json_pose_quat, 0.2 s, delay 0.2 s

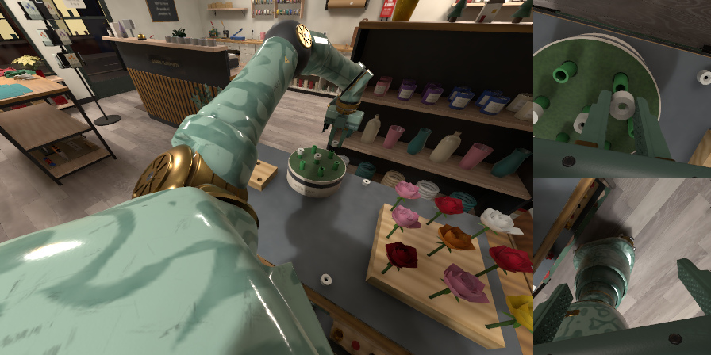R 354 -211 302, 0 0 -100, 0 -100 0, 110. L 540 529 161, 0 1 -100, 62 -78 -1, 24. Base. Head 70 43. Camera 102 78 511, 25 69 -68, 94 -34 0
{"right": {"position": [0.354, -0.211, 0.302], "rotation": [0.000, -1.000, 0.001, 0.001], "gripper": 0.110}, "left": {"position": [0.540, 0.529, 0.161], "rotation": [0.006, -0.944, -0.329, 0.000], "gripper": 0.024}, "base": [0.000, 0.000, 0.000], "head": [1.219, 0.742]}

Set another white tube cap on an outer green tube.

{"left": {"position": [0.540, 0.532, 0.130], "gripper": 0.000}, "head": [1.217, 0.742]}
